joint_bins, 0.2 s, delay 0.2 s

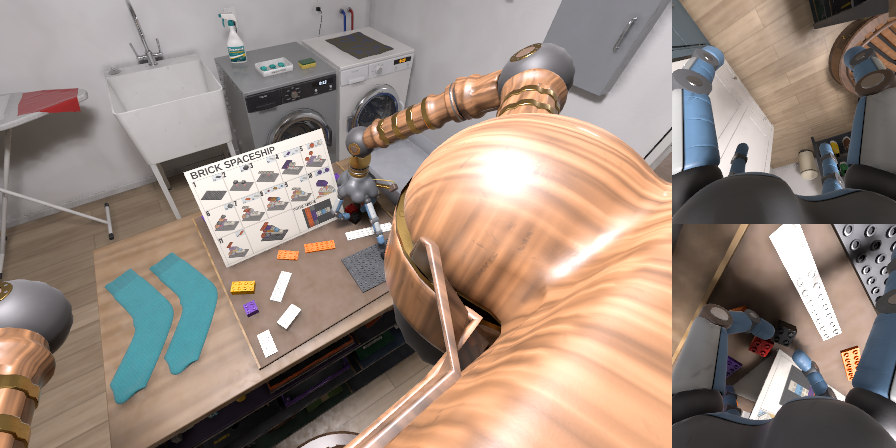R joints 83 97 -127 98 94 -52 -59, 504 -655 900, 0 1 -100, 33 94 1, 43, tips 0 -31 163, 146 0 158, 0 32 163, -146 0 157. L joints -28 77 88 116 -79 -98 4, 554 475 1067, 0 0 -100, 0 -100 0, 195, tips 0 110 179, 110 0 179, 0 -110 179, -110 0 179. Torso joints 426. Base. Head -50 48. Camera 87 -64 1668, 43 -50 -75, -76 -65 0

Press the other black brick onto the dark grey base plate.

128 128 128 128 128 128 128 57 128 128 128 128 128 128 128 128 128 128 128 128 128 128 128 128 128 128 128 255 128 128 128 128 128 128 128 128 128 128 128 128 127 128 128 128 128 128
